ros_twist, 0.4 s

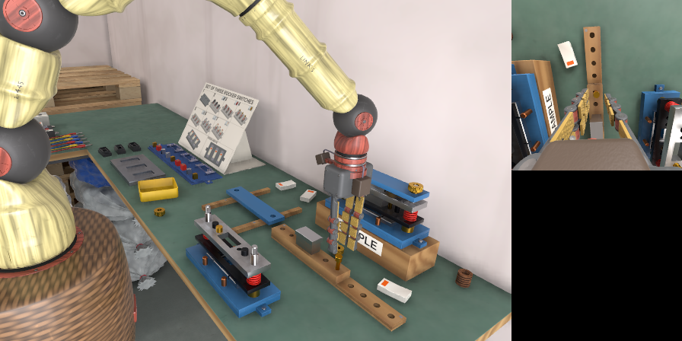R 644 -65 110, 1 0 -100, -96 -28 -1, 33. Base. Camera 248 -696 570, 28 88 -38, 96 -29 2

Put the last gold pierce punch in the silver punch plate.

twist: {linear: {x: 0.000, y: 0.003, z: -0.041}, angular: {x: 0.00, y: 0.00, z: 0.00}}
gripper: {position: 0.033}
cmd_vel: {linear: {x: 0.000, y: 0.000}, angular: {z: 0.000}}
